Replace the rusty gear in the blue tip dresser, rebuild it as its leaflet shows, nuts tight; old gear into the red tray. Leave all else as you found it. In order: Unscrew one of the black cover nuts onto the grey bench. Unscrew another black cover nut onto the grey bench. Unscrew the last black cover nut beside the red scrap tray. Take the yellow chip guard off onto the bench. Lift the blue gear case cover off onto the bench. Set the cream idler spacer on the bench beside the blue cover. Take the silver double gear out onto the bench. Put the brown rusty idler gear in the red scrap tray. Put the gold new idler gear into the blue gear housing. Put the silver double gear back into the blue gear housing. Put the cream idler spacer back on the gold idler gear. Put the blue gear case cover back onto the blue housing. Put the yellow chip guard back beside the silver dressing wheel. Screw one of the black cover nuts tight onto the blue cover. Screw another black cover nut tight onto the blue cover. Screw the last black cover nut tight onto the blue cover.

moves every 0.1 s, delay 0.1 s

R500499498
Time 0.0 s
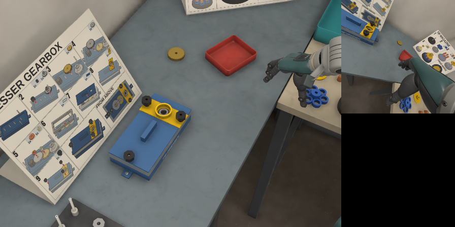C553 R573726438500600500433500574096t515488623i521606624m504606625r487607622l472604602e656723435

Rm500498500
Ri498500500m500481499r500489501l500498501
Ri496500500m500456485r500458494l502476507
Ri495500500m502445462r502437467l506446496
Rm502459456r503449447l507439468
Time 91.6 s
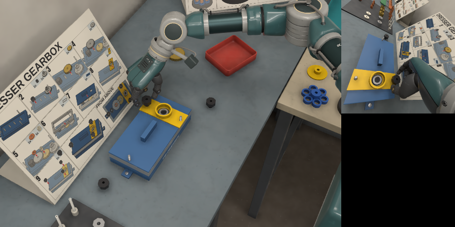C553 R482744445501600500414501449023t516520624i515573625m506544568r490541560l478540554e580683456

R500499499500534501500t499501501m500499505r500500502
R500500499500533500500m500500502r500500502l501499504
R501500499500533500500m500500502r500500502l500500502e499483501
R500499499500534500500r500500502
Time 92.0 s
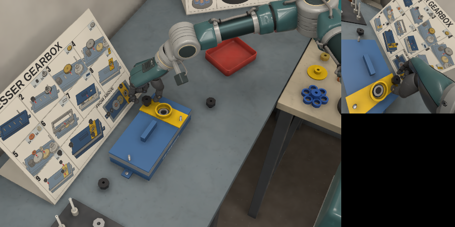C553 R482744446500600500400500497023t515520625i515573625m506543572r490541564l479539558e586678458

R500499499500535500500m500500502r500500502l500500501
R500500499500538500500
R500499499501544500500
R500499499501551500500e468503490
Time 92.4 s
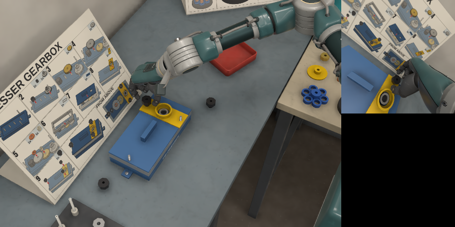C553 R482744446500600499412501548022t515521625i515573625m506543574r490540566l479539560e583675457

R500499498500555500500
R500499499500558500500e455505481
R501500498500559499500
R501500498500558499500e455510474
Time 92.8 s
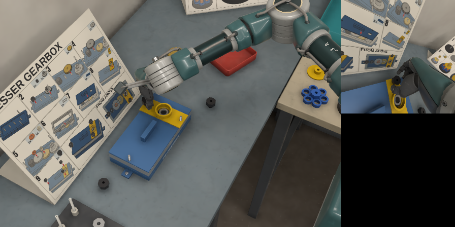C553 R482744446499600499475500597022t515521625i515573625m506543574r490541566l479539560e568677452

R502501497500558498500
R502500497500558498500e459505469
R503502496499558498500e460492467
R502499497499553499500e466488469
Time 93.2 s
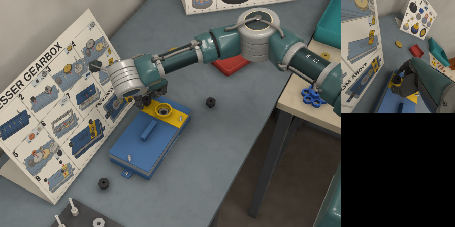C553 R482745446500600500556500583022t515521625i515573625m506543574r490541566l479539560e550680441

R500497498500533500500
hold
R502500498
hold
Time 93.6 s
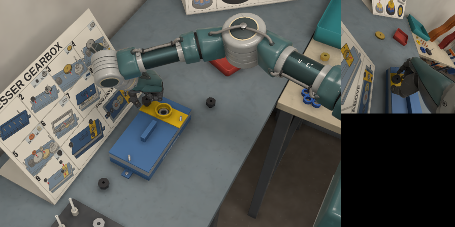C553 R482744446500600500584500554022t515521625i515573625m506543574r490541566l479539560e541677433

hold
hold
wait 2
R500499498
hold
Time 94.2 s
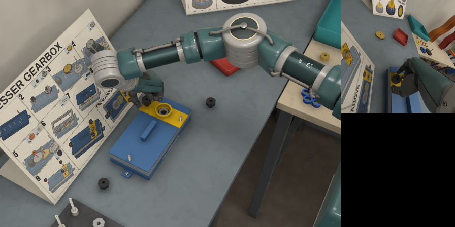C553 R482744446500600500584500554022t515521625i515573625m506543574r490541566l479539560e541677433

hold
hold
Rt500504500i500497500
Rt500506500i500495500
hold
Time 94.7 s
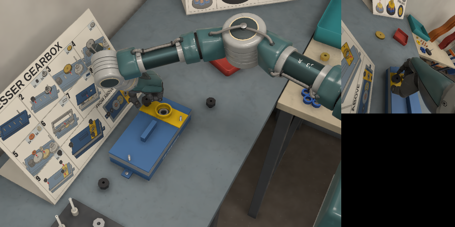C553 R482744446500600500584500554022t515521625i515573625m506543574r490541566l479539560e541677433

R501500499500499500500t500505500i500495500
R501500499500497500500t500505500i500495500
R501499499500494500500t500505500i500495500
R500499498500489500500t500501499i500498499e503494503
